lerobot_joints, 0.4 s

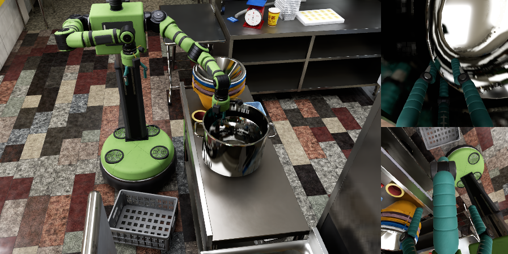R joints 102 5 -86 91 -78 95 -93, 408 66 1092, 0 0 -100, 0 -100 0, 102. L joints 68 42 -48 40 58 -92 -73, 576 468 921, 3 1 -100, 89 45 3, 27. Torso joints 764. Camera 1793 166 1999, -74 10 -67, 12 99 1
{"right_j1.pos": 102.4, "right_j2.pos": 4.6, "right_j3.pos": -85.5, "right_j4.pos": 90.5, "right_j5.pos": -77.5, "right_j6.pos": 95.2, "right_j7.pos": -93.0, "right_grip.pos": 100, "left_j1.pos": 67.6, "left_j2.pos": 41.5, "left_j3.pos": -47.6, "left_j4.pos": 39.6, "left_j5.pos": 58.3, "left_j6.pos": -91.8, "left_j7.pos": -72.6, "left_grip.pos": 26, "t1.pos": 763.6}

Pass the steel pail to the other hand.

{"right_j1.pos": 102.4, "right_j2.pos": 4.5, "right_j3.pos": -85.5, "right_j4.pos": 90.3, "right_j5.pos": -77.5, "right_j6.pos": 95.3, "right_j7.pos": -93.1, "right_grip.pos": 100, "left_j1.pos": 67.7, "left_j2.pos": 41.3, "left_j3.pos": -47.5, "left_j4.pos": 38.9, "left_j5.pos": 58.2, "left_j6.pos": -91.2, "left_j7.pos": -73.0, "left_grip.pos": 0, "t1.pos": 763.6}
